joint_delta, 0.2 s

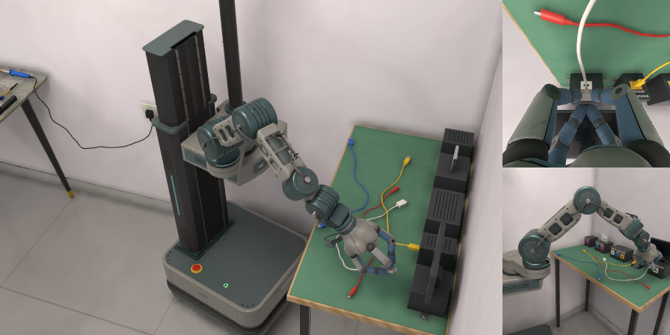R joints 65 -47 39 88 -24 11 -65, 736 -208 110, 69 19 -70, 29 81 51, 16, tips 0 -23 157, 23 0 157, 0 12 152, -11 0 152. Torso joints 521. Camera 1088 -1201 1401, -47 58 -67, 81 59 -6

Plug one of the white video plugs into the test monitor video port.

R479516531473506510496485t500507497i485502493m500498499r501500499
